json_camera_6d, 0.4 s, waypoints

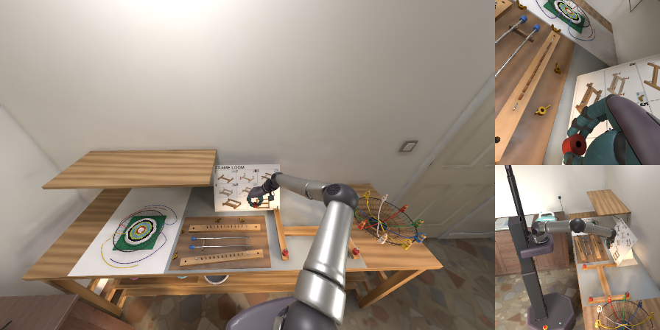R 45 234 979, 0 80 61, -98 -11 15, 18, tips 15 30 124, 24 62 125, 6 65 125, -10 42 56, -22 42 51. Base. Camera 890, 0 -80 -60
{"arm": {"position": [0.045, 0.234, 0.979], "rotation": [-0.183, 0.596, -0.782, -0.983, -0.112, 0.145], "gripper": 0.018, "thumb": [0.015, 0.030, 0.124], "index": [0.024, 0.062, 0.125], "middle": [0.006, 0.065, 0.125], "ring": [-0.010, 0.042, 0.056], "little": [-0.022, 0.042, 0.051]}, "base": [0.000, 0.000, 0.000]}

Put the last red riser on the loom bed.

{"arm": {"position": [0.187, 0.214, 0.988], "rotation": [-0.147, 0.599, -0.787, -0.989, -0.088, 0.117], "gripper": 0.003, "thumb": [0.017, 0.050, 0.117], "index": [0.023, 0.053, 0.122], "middle": [0.006, 0.056, 0.121], "ring": [-0.011, 0.043, 0.056], "little": [-0.021, 0.041, 0.051]}, "base": [0.000, 0.000, 0.000]}
